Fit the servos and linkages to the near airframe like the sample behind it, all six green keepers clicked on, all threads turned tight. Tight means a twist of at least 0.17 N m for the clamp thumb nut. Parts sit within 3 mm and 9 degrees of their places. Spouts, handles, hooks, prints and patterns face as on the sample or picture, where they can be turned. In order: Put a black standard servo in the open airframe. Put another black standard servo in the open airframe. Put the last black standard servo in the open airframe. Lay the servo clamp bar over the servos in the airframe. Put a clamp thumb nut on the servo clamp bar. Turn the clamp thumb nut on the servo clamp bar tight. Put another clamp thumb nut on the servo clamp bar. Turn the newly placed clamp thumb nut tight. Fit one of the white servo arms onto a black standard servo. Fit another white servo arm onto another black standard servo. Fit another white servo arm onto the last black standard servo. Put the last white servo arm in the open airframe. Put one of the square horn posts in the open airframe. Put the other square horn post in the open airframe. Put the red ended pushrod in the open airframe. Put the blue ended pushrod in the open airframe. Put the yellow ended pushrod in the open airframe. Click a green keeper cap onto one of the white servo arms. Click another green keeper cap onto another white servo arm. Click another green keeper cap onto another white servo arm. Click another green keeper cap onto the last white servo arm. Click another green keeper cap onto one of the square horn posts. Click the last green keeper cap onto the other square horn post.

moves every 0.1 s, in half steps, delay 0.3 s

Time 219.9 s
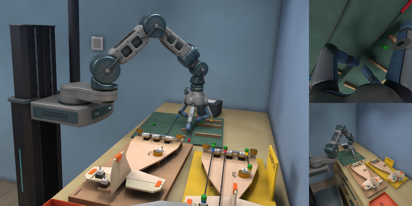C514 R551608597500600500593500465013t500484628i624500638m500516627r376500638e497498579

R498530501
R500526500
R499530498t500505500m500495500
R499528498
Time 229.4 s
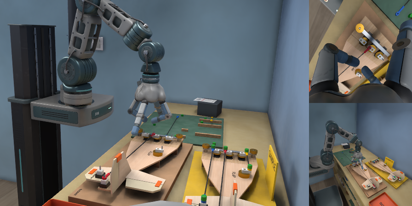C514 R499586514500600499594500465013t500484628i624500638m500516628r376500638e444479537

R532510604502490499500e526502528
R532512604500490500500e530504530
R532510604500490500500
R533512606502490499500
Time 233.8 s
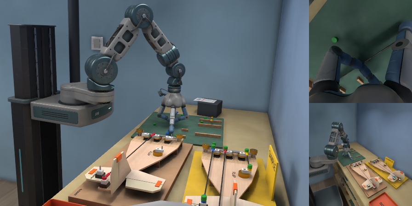C514 R525609595500600500600500490000t500493628i621500641m500508627r379500641e483489576

Rr507500505
Ri494500504r507500505
Ri494500504r506500504
R499488498
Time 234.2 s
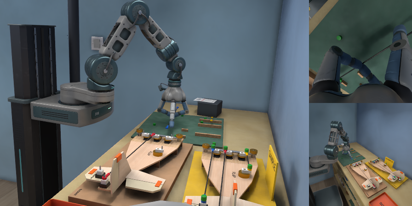C514 R525604595500600500600500490000t500493628i613500647m500508628r387500647e479486574

R497468492
R489456476
R482454453500502500500
R474460430
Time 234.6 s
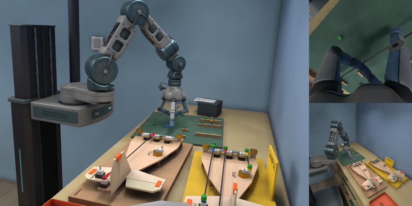C514 R525602595500600500600500490000t500493628i608500651m500508628r393500651e479486574

R466472413498504501500
R462482405
R461490404498504501500
R461494404
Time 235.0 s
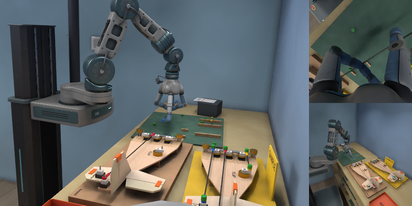C514 R520593583501600500599499489000t500493628i607500651m500508628r394500652e469481566

R463496402498504501500
R463496402
R460496402498504501500
R461494404
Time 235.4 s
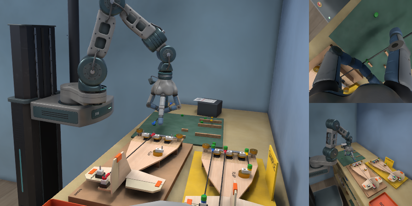C514 R512590562500600499599500486000t500493628i607500651m500508628r394500652e458479556

R461496404500504500500
R463496402500504500500
R463496402498504501500
R461496404498504501500
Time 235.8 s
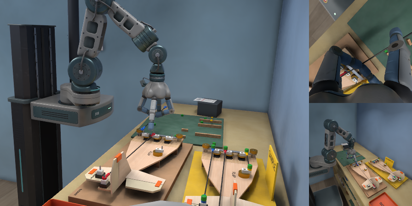C514 R503589541500600499599500484000t500493628i607500651m500508628r394500652e449478548

R461496404498504501500e473506465
R462494401497504500500
R460496402
R462496405498504501500
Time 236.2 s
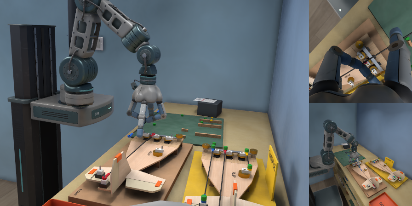C514 R494589520500600499598500481000t500493628i607500651m500508628r394500652e443478541

R461496404498504501500
R463502410
R469512423499504498500
R480524447
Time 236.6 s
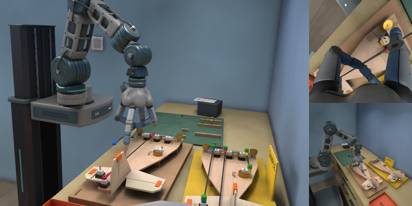C514 R486588499499600499598500479000t500493628i607500651m500508628r394500652e438480534

R490536475498502501500
R500532493
hold
hold
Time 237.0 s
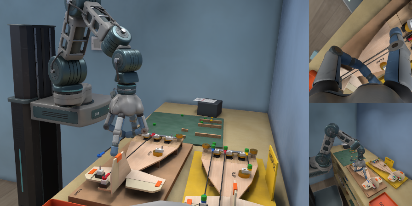C514 R479591485500600499597500477000t500493628i607500651m500508628r394500652e438482526

hold
hold
R500500503500498500500
hold
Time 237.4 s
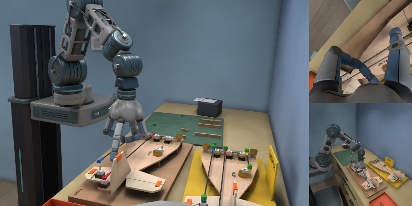C514 R480594484499600498597500477000t500493628i607500651m500508628r394500652e440483524

R500500503500498500500
R500500500
hold
hold
R500502500
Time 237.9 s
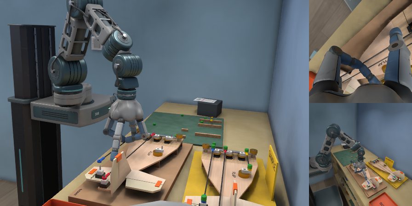C514 R480594485499600498598500478000t500493628i607500651m500508628r394500652e440483524

R502504499
R502506499502498499500
R500506500
R500510500500500500500
R500514500
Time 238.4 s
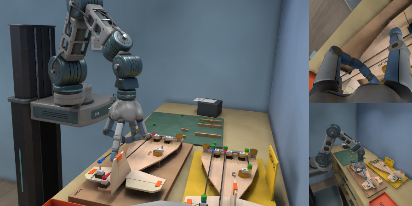C514 R480595485499600498598500478000t500493628i607500651m500508628r394500652e440483524

R500518500
R500516500
R500510500
hold
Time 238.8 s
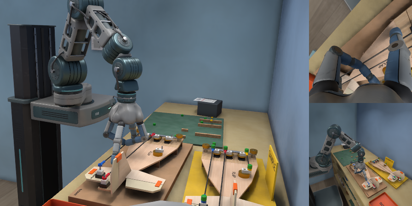C514 R480597484499600498598500479000t500493628i607500651m500508628r394500652e441484523

hold
Rt500502499m500498498
Rt500501499m500499499
Rt500499500i501500500m500501500
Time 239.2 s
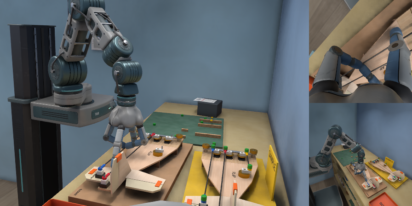C514 R480599484499600499598500479000t500493628i607500651m500508628r394500652e442485522

Rt500496500i501500500m500503500
Rt500494500i499500500m500506500
Rt500492500i507500495m500507500r491500494
Rt500495500i508500494r487500491
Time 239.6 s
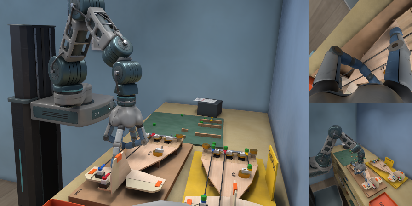C514 R480599484500600499598500479000t500493628i608500651m500508628r394500652e442485522

Ri515500488r487500491
R501496502t500499500i510500492m500502500r490500492
R502476503i507500494r493500494
R506454508i503500497
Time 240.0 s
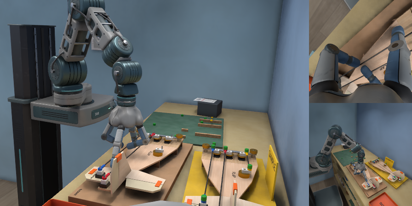C514 R480599484499600499598500479011t500485628i613500648m500515628r388500648e442485522

R522446529
R537452552i501500499
R552470574r499500499
R560484585
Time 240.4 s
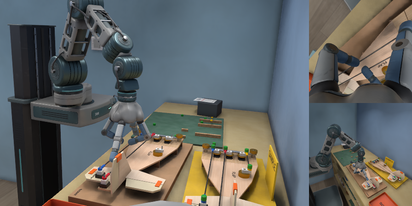C514 R480594485500600498598500479013t500484628i623500639m500517628r377500640e440483524

R565494588
R564502590
R565504591502500499500
R565504591e538504524
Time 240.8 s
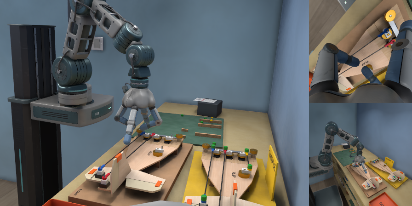C514 R491587500500600498598500479013t500484628i624500638m500517628r376500639e442480533

R565506591
R564506590
R567506590
R567506590
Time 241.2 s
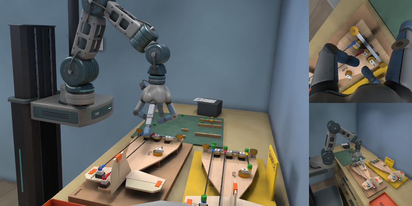C514 R505588519500600498598500479013t500484628i624500638m500517628r376500638e450480539

R564504590
R564504590502500499500
R565504591
R564506590
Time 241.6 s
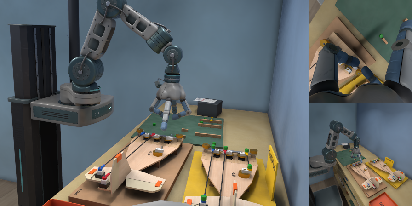C514 R520589539499600499598500478013t500484628i624500638m500517628r376500638e462482546

R564506590
R565506588
R565506591
R565504591
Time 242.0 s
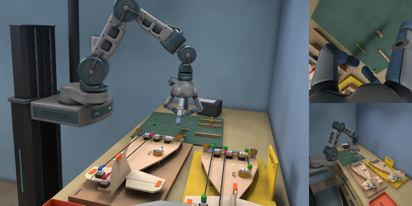C514 R534590558499600499598500478013t500484628i624500638m500517628r376500638e474485556

R564504590
R565506588e552538551
R564508590502500499500
R564510590
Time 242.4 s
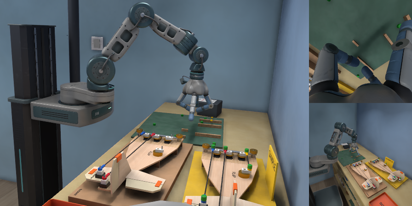C514 R548591578499600499598500478014t500484628i624500638m500517628r376500638e487490567

R563518588
R558526582
R548536566
R539546551
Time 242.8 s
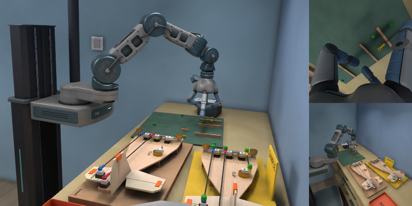C514 R562593597499600500598501478014t500484628i624500638m500517628r376500638e499499579

R523550530
R510546513
R503528500
Ri502500498
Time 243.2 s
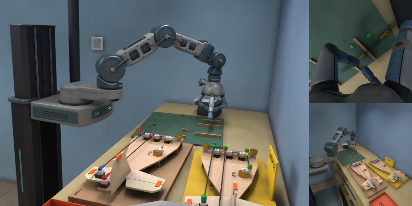C514 R573600612499600500598501478014t500484628i624500638m500517628r376500638e510510591

hold
hold
R498500497500506500500
R498500494500510500500i503500497
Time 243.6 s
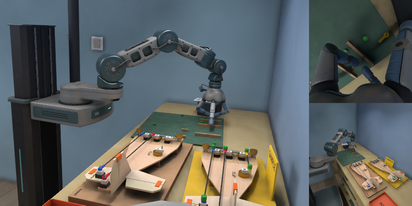C514 R575607614500600500598500478014t500484628i623500639m500517628r376500638e512514592

R498500491499518498500
R498500491500526500500i501500499
R499498498498530501500i499500501
R502498506498530501500
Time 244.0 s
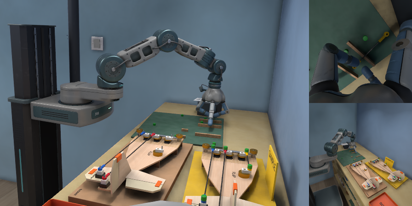C514 R574607613500600501597500475014t500484628i624500638m500517628r376500638e511513592

R502500516500526500500
R504500522500520500500
R505502526500512500500
R506504531
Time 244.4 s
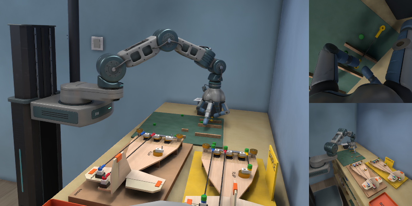C514 R574607613500600500589500455014t500484628i625500637m500517628r376500638e512513593

R504506525
R505506516
R503514510
R502518506
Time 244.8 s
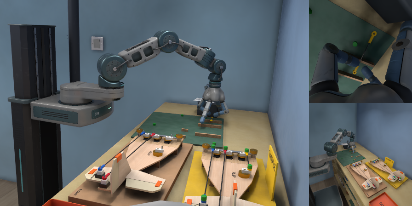C514 R575607619500600500585500447014t500484628i624500638m500517628r376500638e513515597

R500520503
R498518501
R500518500
R500514500
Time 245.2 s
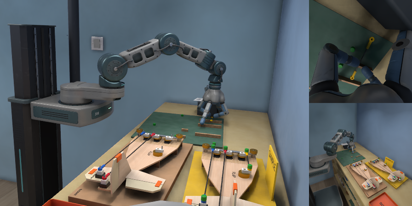C514 R576610621500600500585500447014t500484628i624500638m500517628r376500638e514517599

R500508500r499500499
hold
hold
hold
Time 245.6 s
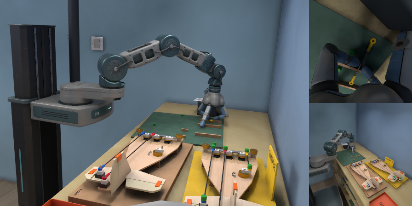C514 R576613621500600500585500447014t500484628i624500638m500517628r375500637e514519599

R500500500
R500498500t500505500m500495500r503500502
Rr502500502
Rt500505500m500495500
Rt500505500m500495500
Rt500505500m500495500
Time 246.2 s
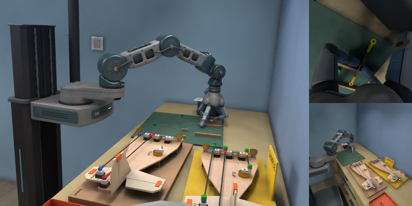C514 R576614621500600500585500447012t500485628i624500638m500516628r374500636e514519599

Rt500501500m500497500
Rt500500498i499500501m500499497r503500502
Rt500501497i495500504m500498496r506500505
Ri493500506r506500506
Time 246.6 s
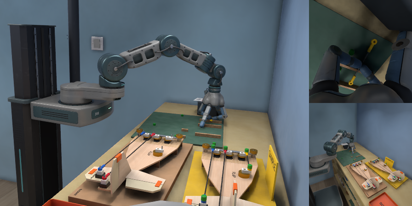C514 R576613621500600500585500447000t500491628i624500638m500510628r374500636e514519599

Rt500502499i493500506m500498499r507500506
Ri493500505
R501496502i493500505
R501492502i493500505r507500506
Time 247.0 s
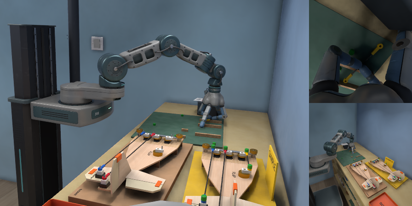C514 R576613621500600500585500447000t500491626i620500641m500509626r376500638e514519599

R500486500i493500505
R500480500i493500505m500498499r507500505
R499472498i495500503r507500505
R498470497i498500501m500499500r507500505
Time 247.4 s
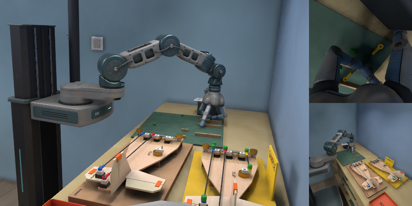C514 R576613621500600500585500447000t500492626i613500647m500508626r378500640e514518599

R498478497i501500499
Rt500501500i504500498
Ri504500498r502500502
Rm500499499
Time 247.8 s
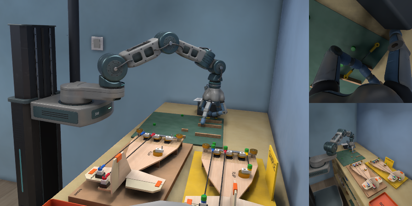C514 R576607621500600500585500447000t500492626i606500652m500508626r386500646e513515598

Ri502500498
Rt500499499i504500497m500501499r498500498
Rt500494500i505500496m500505500r491500493
Rt500492501i511500491m500508501r487500490
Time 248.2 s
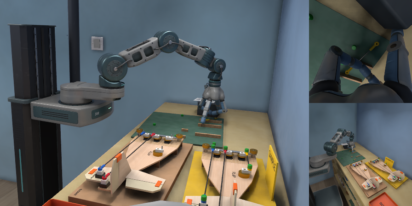C514 R576606621500600500585500447000t500492627i611500649m500508627r389500648e513515598

Rt500493501i510500492m500507501r490500492
Ri508500493r494500495
hold
hold
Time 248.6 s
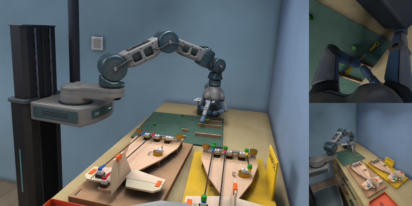C514 R576606621500600500585500447008t500486627i618500644m500514627r380500642e513515598

R500502500
R501512502
R504524502
R503532500
R500530500e504518499
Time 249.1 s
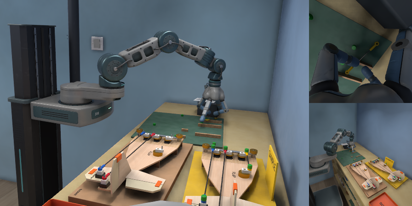C514 R576606621500600500585500447013t500484628i623500639m500517628r376500638e513515598

R500516500e502514496
R500504500
Rr499500499
Rr500500499
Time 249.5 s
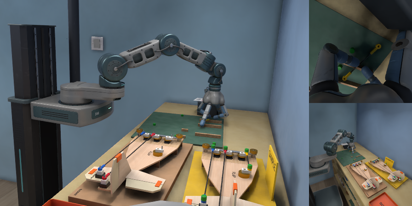C514 R576612621500600500585500447014t500484628i624500639m500517628r376500638e514518599

Rt500505500m500495500r501500500
Rr501500500
R498500501t500505500m500495500
Rt500505500m500495500r499500500
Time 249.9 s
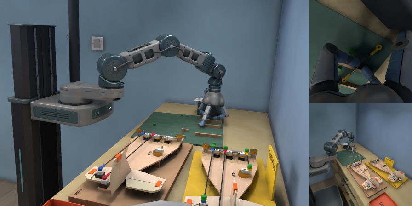C514 R576613621500600500585500447014t500484628i624500639m500517628r375500638e514519598

Rt500505500m500495500
Rt500505500m500495500
Rt500501499m500499499r501500501
Rt500501498i497500502m500498497r504500504
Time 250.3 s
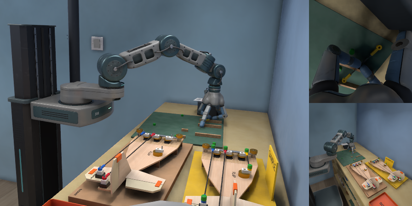C514 R576613621500600500585500447002t500490628i624500639m500511628r376500638e514519598

Ri494500505r507500506
Rt500502499i493500506m500497498
Rt500501500i493500505r507500506
Ri493500505r507500506
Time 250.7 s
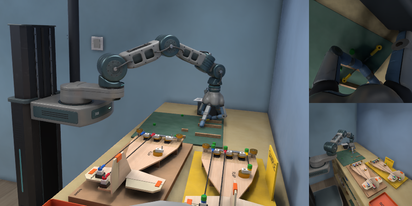C514 R576613621500600500585500447000t500493627i623500639m500508627r376500638e514519598

R501500502t500502499i493500505
R501498502i493500504
R501496502i494500504r507500506
R501494502i494500504r507500506
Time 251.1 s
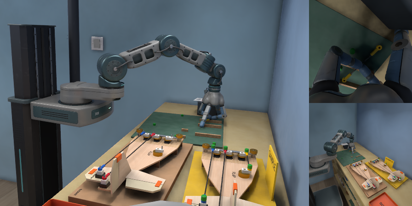C514 R576613621500600499585500447000t500493627i615500646m500508627r378500640e514519598

R502488503
R501482504
R498472501
R498468497
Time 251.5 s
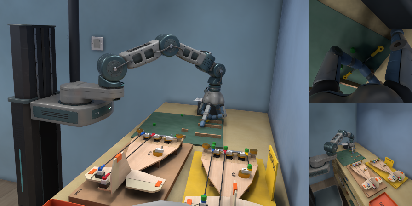C514 R576612621500600500585500447000t500493628i608500650m500508627r381500642e514518598

R498478494
Rt500501499i502500499
R500500500i503500498r499500499
Ri504500498
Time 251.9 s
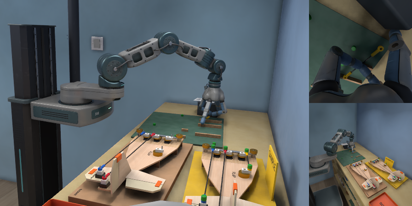C514 R576607621500600500585500447000t500493628i605500652m500508627r385500646e512515598

R500496500i503500498r498500498
R499476498
R497452492i502500498
R485434471500498500500
